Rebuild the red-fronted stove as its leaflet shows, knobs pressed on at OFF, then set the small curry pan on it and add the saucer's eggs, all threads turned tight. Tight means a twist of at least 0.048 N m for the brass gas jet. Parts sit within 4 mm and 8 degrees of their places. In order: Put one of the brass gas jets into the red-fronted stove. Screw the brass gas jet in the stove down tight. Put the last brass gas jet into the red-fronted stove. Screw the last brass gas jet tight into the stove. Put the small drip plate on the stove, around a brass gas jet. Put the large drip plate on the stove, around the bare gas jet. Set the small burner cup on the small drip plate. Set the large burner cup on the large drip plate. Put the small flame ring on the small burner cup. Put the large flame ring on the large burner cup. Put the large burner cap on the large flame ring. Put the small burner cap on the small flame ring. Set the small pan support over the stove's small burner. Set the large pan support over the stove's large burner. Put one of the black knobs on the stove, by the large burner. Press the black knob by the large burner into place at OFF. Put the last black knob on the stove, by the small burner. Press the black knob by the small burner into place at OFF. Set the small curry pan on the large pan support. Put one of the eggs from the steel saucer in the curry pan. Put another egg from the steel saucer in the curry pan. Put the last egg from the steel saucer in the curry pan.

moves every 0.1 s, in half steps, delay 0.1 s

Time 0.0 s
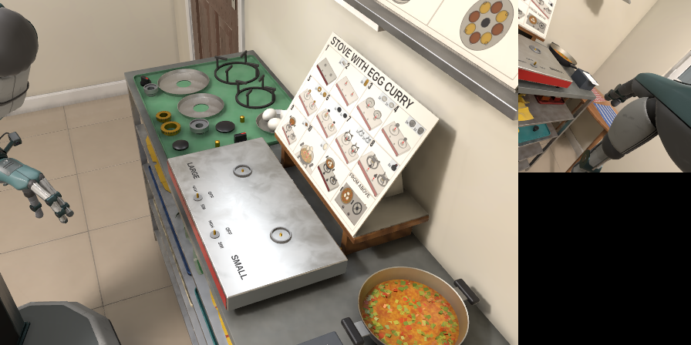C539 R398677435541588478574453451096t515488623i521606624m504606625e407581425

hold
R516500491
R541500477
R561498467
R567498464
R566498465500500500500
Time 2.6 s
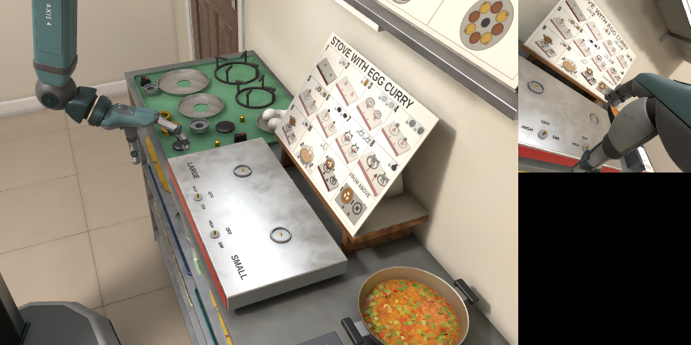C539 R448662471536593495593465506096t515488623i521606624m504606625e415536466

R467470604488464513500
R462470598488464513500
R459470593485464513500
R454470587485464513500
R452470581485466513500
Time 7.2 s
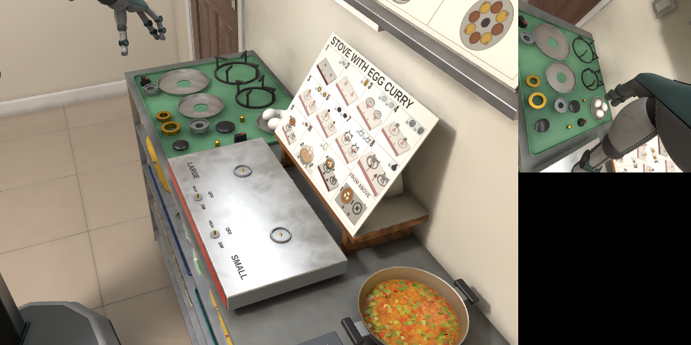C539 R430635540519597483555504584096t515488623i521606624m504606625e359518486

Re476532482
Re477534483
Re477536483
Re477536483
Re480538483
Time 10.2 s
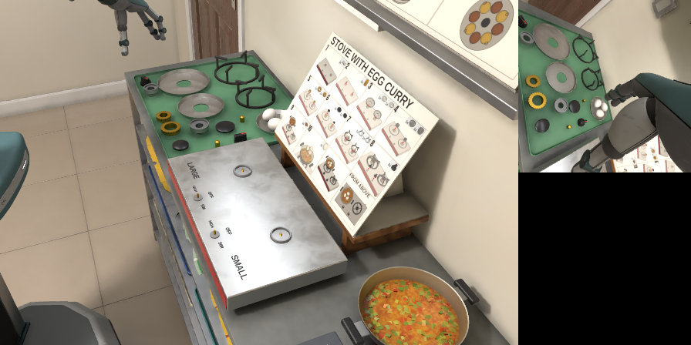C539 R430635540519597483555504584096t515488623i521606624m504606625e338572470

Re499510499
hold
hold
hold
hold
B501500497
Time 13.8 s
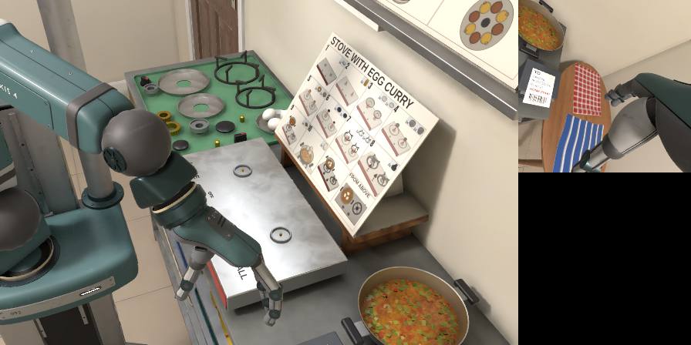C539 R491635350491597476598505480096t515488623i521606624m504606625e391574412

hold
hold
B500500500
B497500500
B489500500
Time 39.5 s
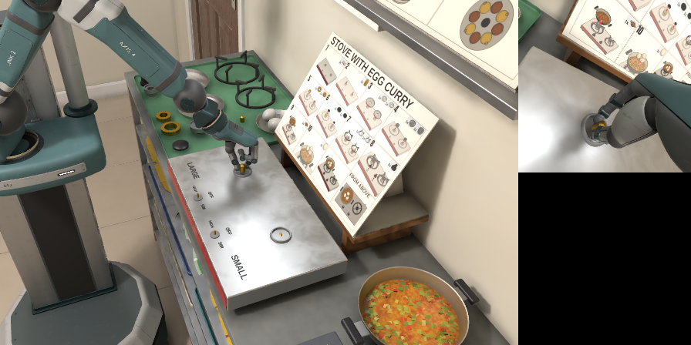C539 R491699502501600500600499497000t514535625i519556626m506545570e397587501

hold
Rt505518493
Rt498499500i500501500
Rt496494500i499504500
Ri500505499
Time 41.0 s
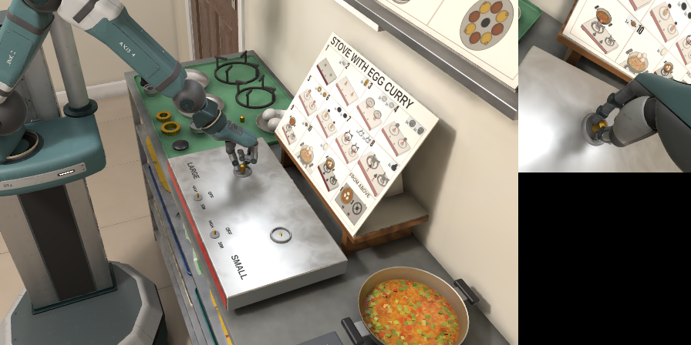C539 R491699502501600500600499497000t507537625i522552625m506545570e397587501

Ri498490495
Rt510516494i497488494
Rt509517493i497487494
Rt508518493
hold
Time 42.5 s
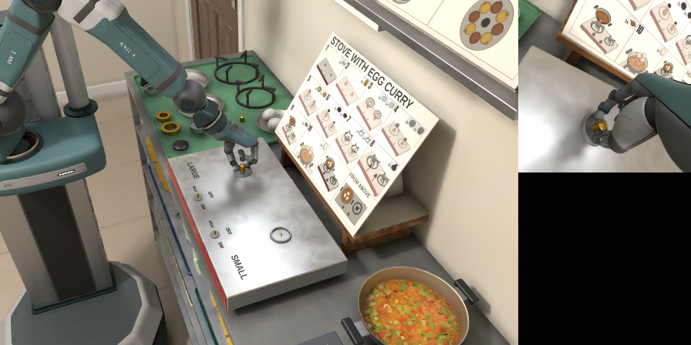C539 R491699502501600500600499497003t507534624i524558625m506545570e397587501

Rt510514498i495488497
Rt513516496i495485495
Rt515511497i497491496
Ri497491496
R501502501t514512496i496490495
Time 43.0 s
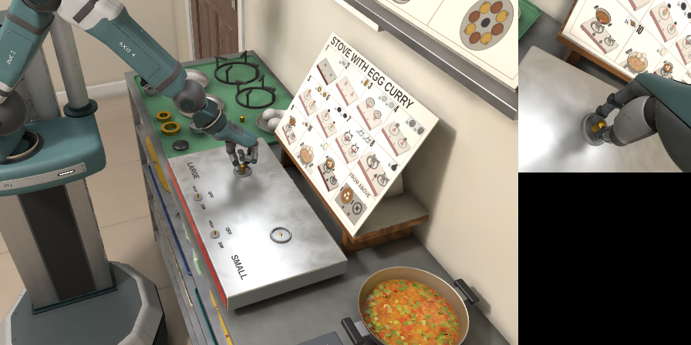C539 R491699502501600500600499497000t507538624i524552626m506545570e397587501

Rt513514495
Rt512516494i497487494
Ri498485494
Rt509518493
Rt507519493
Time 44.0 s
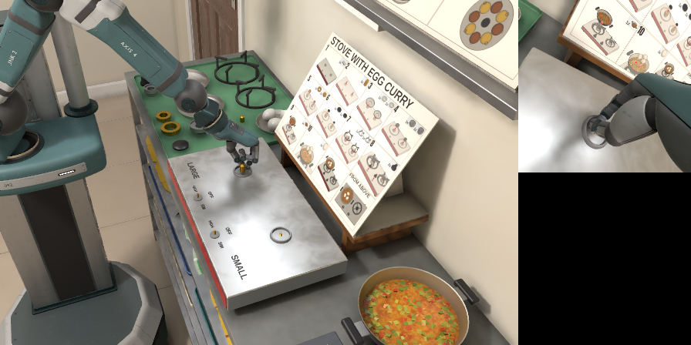C539 R492699503501600500600499497000t522540623i516557626m506545570e397587501

Rt489499501i507500500
Rt489503500i510496500
Rt492506500i508495500
Rt499508499i502493499
Rt507512498i497490497
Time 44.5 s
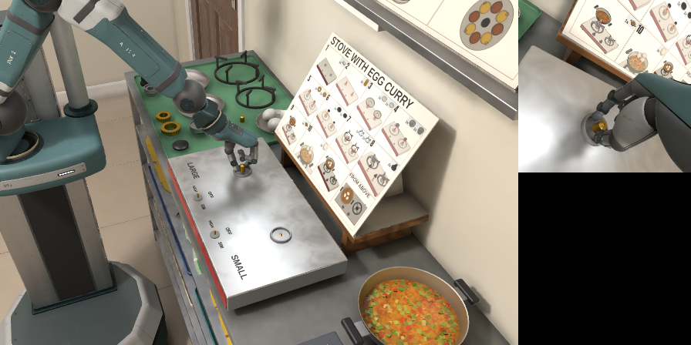C539 R491699502501600500600499497002t507534624i524557625m506545570e397587501

Rt512515497i494486495
Rt514511498i495491497
hold
Rt513513496
hold
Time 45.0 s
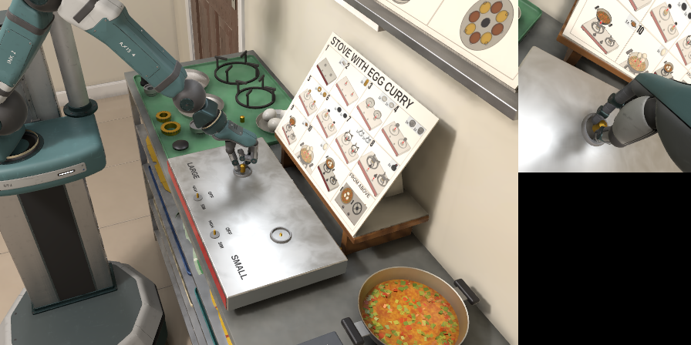C539 R491699502501600500600499497000t509536625i522553626m506545570e397587501

Rt510516494i498488494
Rt509517494i498487494
Rt508518493i498485494
hold
Rt505518493
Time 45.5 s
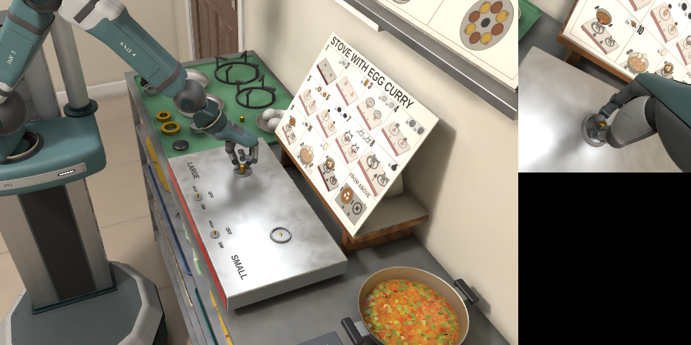C539 R491699502501600500600499497000t516536625i518556626m506545570e397587501

Rt497499499i499501499
Rt496495500i500504500
Rt494491501i499506500
Rt493494500i502504500
Rt491498500i506501500
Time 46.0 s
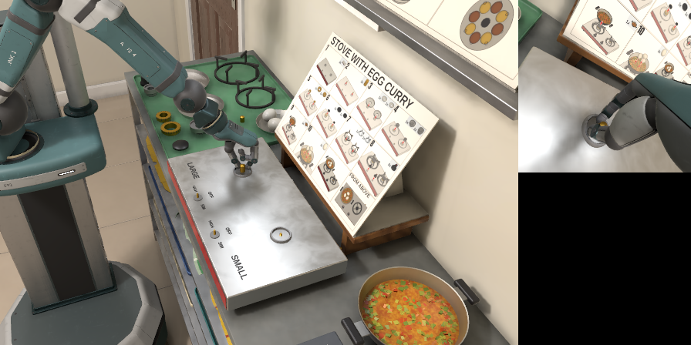C539 R491699502501600500600499497003t518535624i516560626m506545570e397587501

Rt489502500i510497500
Rt490505500i509495500
Rt495507500i504495500
Rt504510499i498492498
Rt511514497i495487496
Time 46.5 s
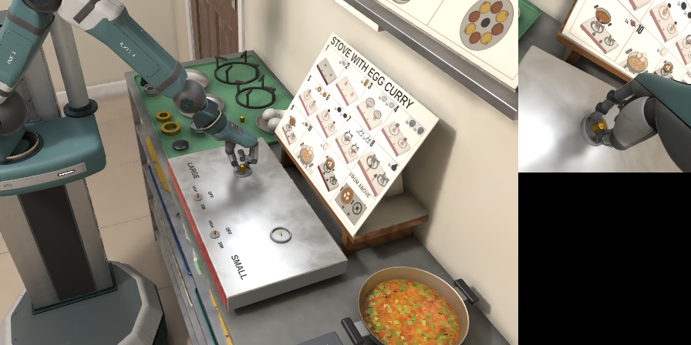C539 R491699502501600500600499497000t505536624i526555625m506545570e397587501

Rt513516496i495486495
Rt514511498i496491497
Rt514512497i497491496
Rt514513496i497490495
Rt512515494
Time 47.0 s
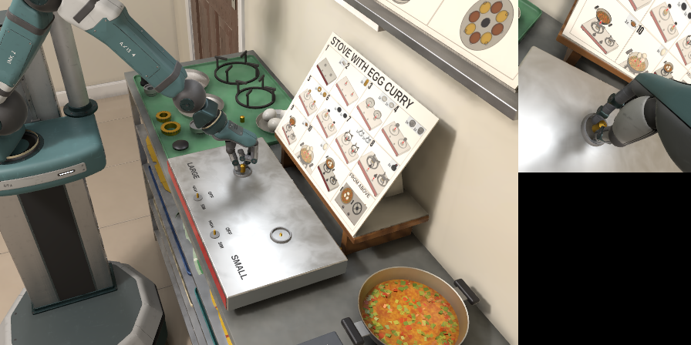C539 R491699502501600500600499497000t508536625i522553626m506545570e397587501

Rt511516494i497487494
Rt509518493
Ri499485494
hold
Rt503517493
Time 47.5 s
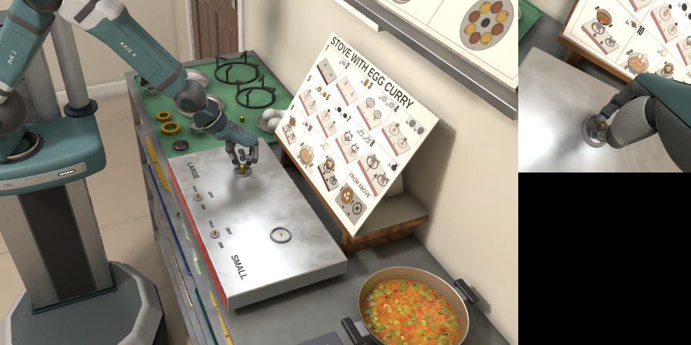C539 R491699502501600500600499497000t518537624i517555626m506545570e397587501

Rt496495500i499504500
Rt494486502i498508500
Rt492486502i499507500
Rt490492501i504503500
Rt489500500i509499500
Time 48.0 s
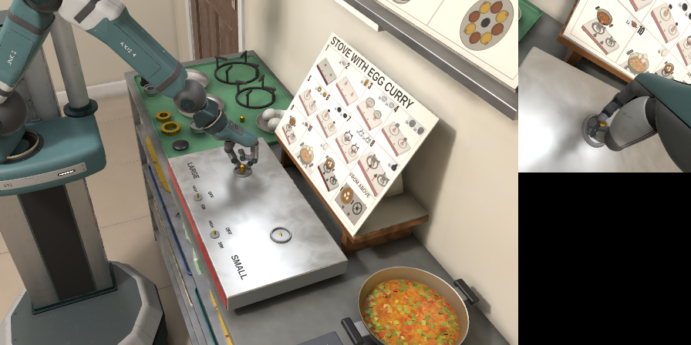C539 R491699502501600500600499497001t520536623i516559625m506545570e397587501

Rt489504500i510496500
Rt493506500i506495500
R500502500t501509500i501493499
Rt509513498i496489497
Rt512516497i494485495
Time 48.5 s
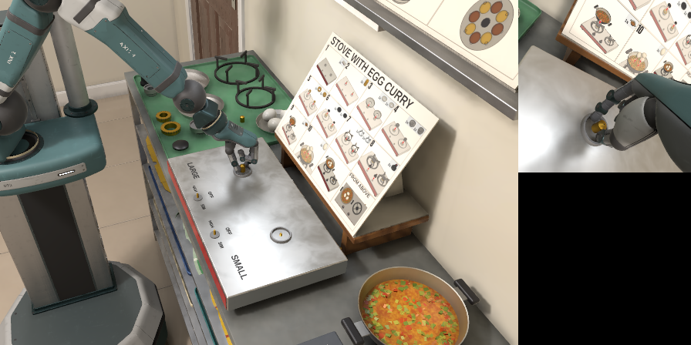C539 R491699502501600500600499497000t505537624i526554625m506545570e397587501

Rt514511498i495491497
hold
Rt514513496
Ri498489495
Rt510516494i498488494
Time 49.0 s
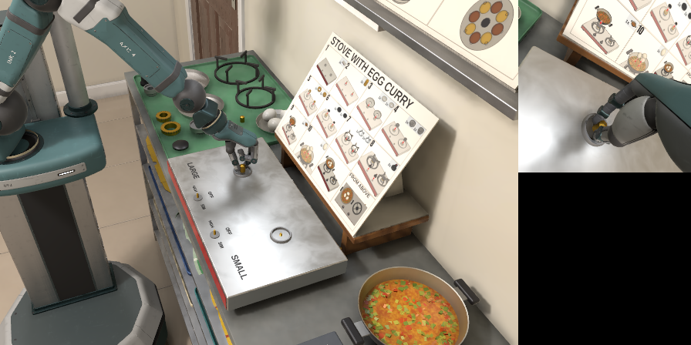C539 R491699502501600500600499497000t511535625i521554626m506545570e397587501

Rt508517493i498486494
Rt507518493
Rt505518493
hold
Rt497498500i499502500
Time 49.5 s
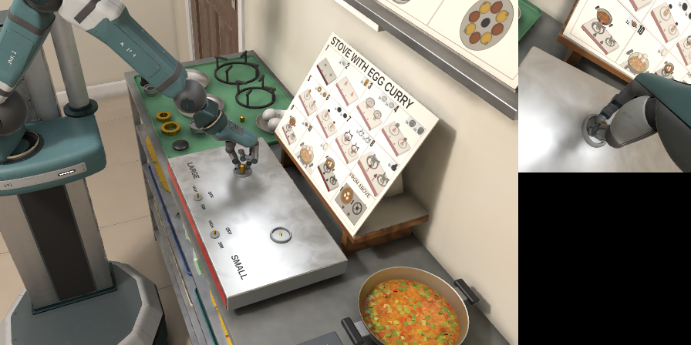C539 R491699502501600500600499497000t519537624i517556626m506545570e397587501

Rt497495500i499505500
Rt496494500i499505500
Rt494496500i502503500
Rt490498500i507500500
Rt488502500i510497500
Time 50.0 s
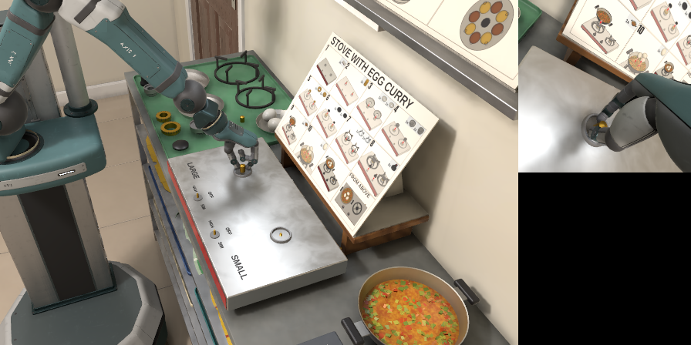C539 R491699502501600500600499497004t516533624i516560626m506545570e397587501

Rt490504500i509496500
Rt497507499i503495499
Rt505511499i497491498
Rt511515497i495486496
Rt514511498i495490497
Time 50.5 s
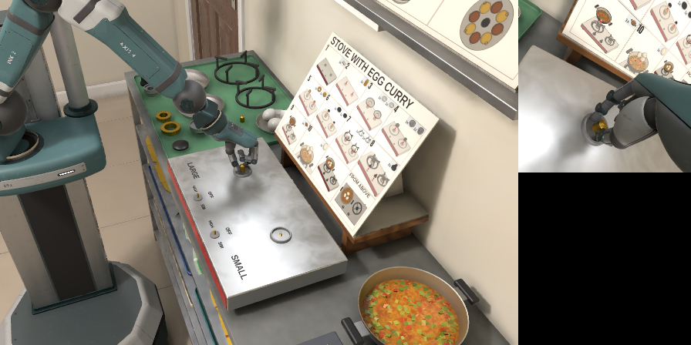C539 R491699502501600500600499497000t506537624i525553625m506545570e397587501

Rt513511497
Rt513512497
Rt512514495i498490495
Rt510516494i498488494
Rt508517493i498487494
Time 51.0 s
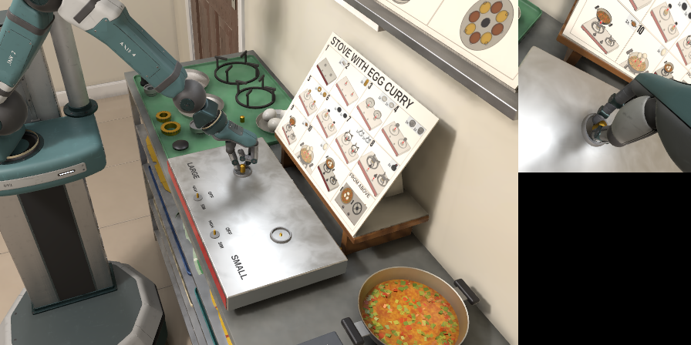C539 R491699502501600500600499497000t513535625i521554626m506545570e397587501

Rt505517493i498486494
Ri500485494
hold
Rt494488503i499504501
Rt494485504i499507501
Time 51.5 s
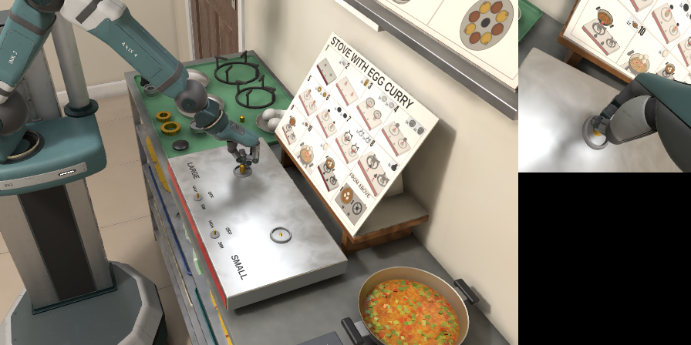C539 R492699503501600500600499497000t522548620i517553625m506545570e398587501

R495500494t494484503i499508500
Rt493488502i501505500
Rt490495501i505502500
R500500500t489501500i509498500
Rt489504500i510495500
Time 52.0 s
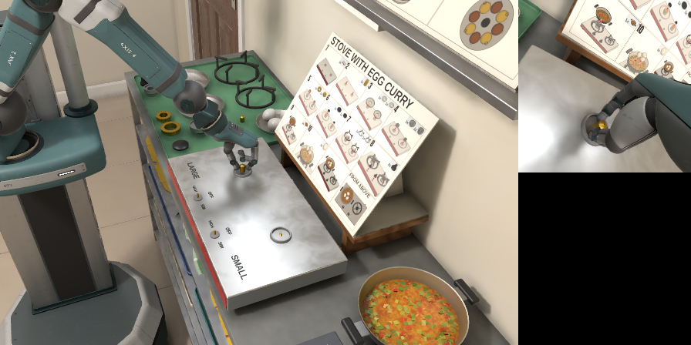C539 R491699502501600500600499497005t515533623i518561625m506545570e397587501

Rt494506500i506495500
Rt502509499i500492499
Rt509513498i495488497
Rt512516496i494486495
Rt514511498i496491497
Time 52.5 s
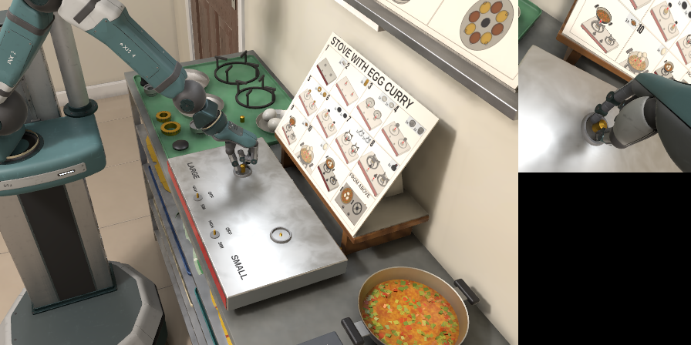C539 R491699502501600500600499497000t506537624i525551625m506545570e397587501

Rt514512497i497491496
Rt513513496
Rt512515495i497489495
R501502501t511516494i497487494
Rt510517493
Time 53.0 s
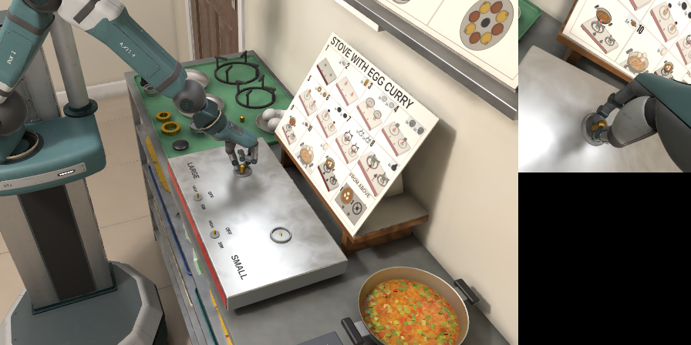C539 R491699502501600500600499497000t511536625i523553626m506545570e397587501

Rt508518493
Ri498485494
hold
Rt501499499i496503500
Rt499495500i499506500
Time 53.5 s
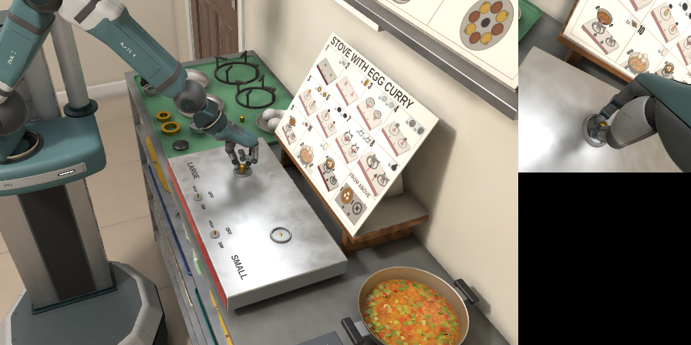C539 R491699503501600500600499497000t517536624i517555626m506545570e397587501

Rt497495500
Rt494496500i503503500
Rt490499500i508500500
Rt488503500i510497500
Rt491505500i508496500
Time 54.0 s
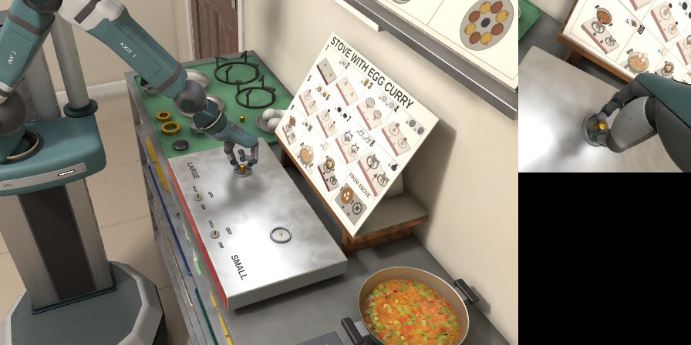C539 R491699502501600500600499497004t513533624i519559626m506545570e397587501

Rt499508499i502494499
Rt507512498i497490497
Rt512515496i495486495
Rt514511498i496491497
hold
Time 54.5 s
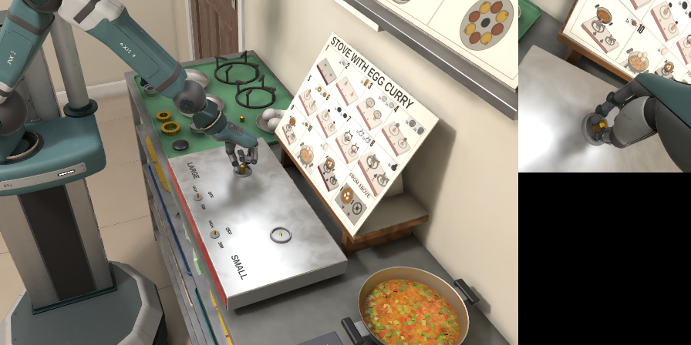C539 R491699502501600500600499497000t507537624i524551624m506545570e397587501

Rt513512497i496491496
Rt512514495
Rt512516494i497489494
Ri497488494
Rt507517493i498487494
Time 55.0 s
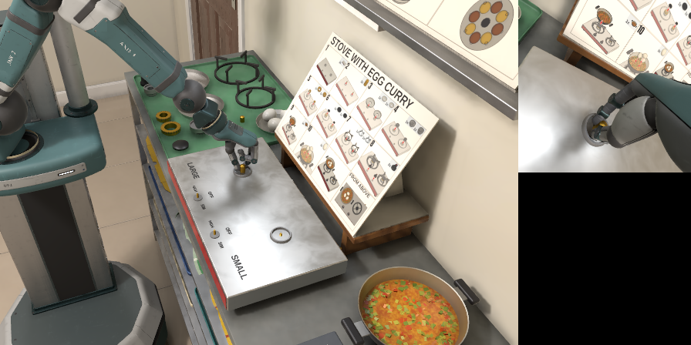C539 R491699502501600500600499497000t512535625i521552625m506545570e397587501

Rt504517493
Ri501488495
R496500493t494490502i499505501
Rt494487503i499507501
Rt494486503i499508501
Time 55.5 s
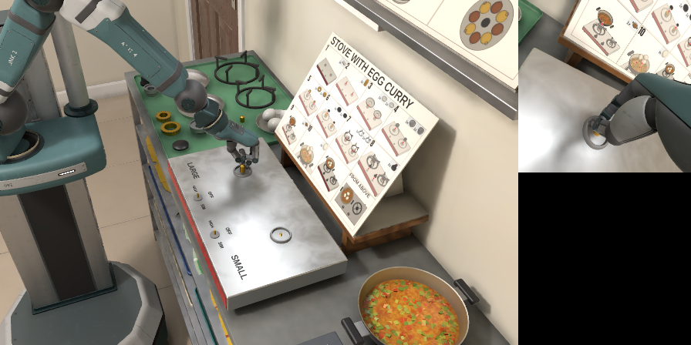C539 R492699503501600500600499497000t522545621i516554625m506545570e398587501

Rt492490501i501505500
R499500499t490497500i506501500
Rt488502500i509498500
Rt489505500i509496500
Rt496507500i505495500
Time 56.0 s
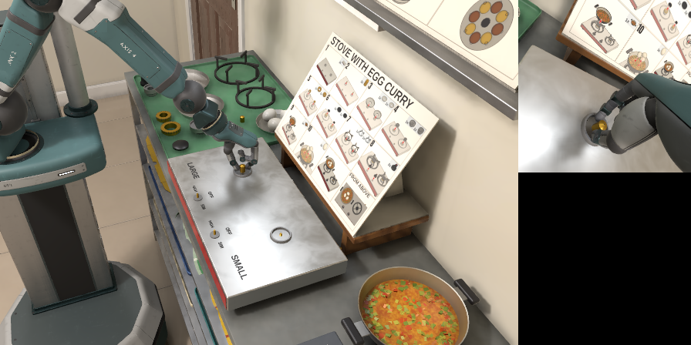C539 R491699502501600500600499497005t512533623i520560625m506545570e397587501

Rt504510499i499492498
Rt510514497i495487496
Rt512516496i495486495
Rt514511498i497491497
Rt514512497i497491496
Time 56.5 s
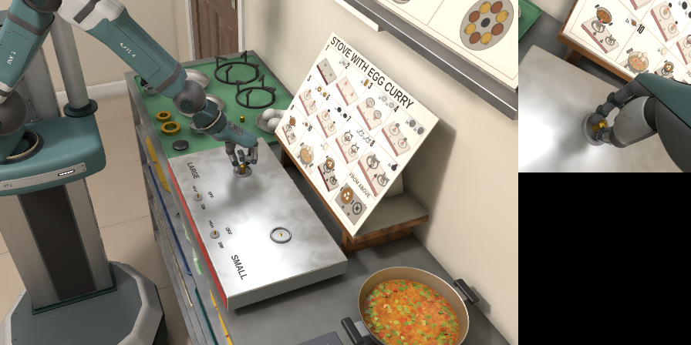C539 R491699502501600500600499497000t507537624i523551625m506545570e397587501

Rt513513496i496490495
Rt512515495
Rt511516494
Rt510518493
Ri499485494
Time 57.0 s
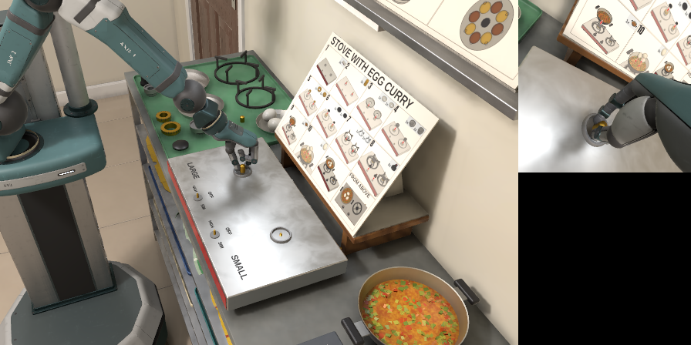C539 R491699502501600500600499497000t513535625i520554626m506545570e397587501

Rt506518493
hold
Rt498498499i498503500
Rt497494500i498506500
R499502499t496495500i499505500
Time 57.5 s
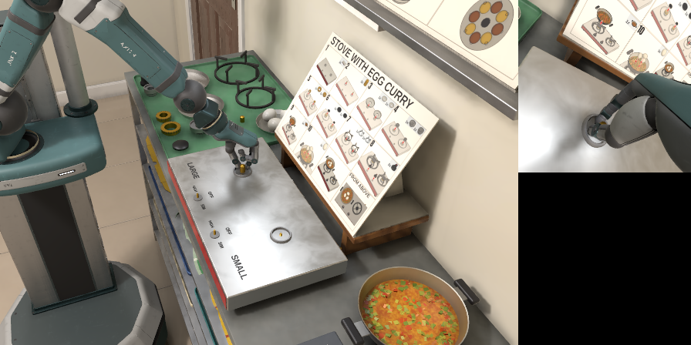C539 R491699502501600500600499497000t519537624i517556626m506545570e397587501

Rt493497500i504503500
Rt489500500i508499500
Rt488503500i510497500
Rt492505500i507496500
Rt500508499i501494499
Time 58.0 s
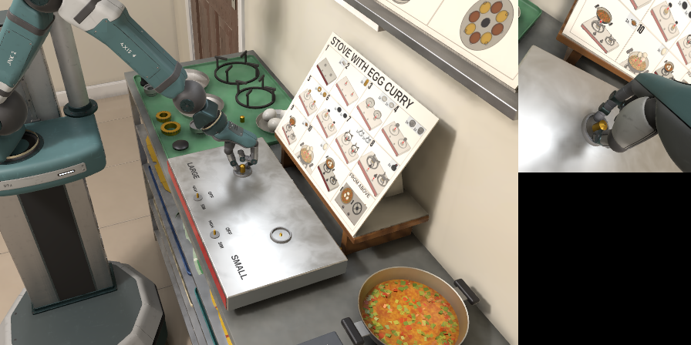C539 R491699502501600500600499497002t508534624i523557625m506545570e397587501

Rt508512498i497490497
Rt512516496i495486495
Rt514511498i496491497
Rt513512497i496491497
Ri496491496
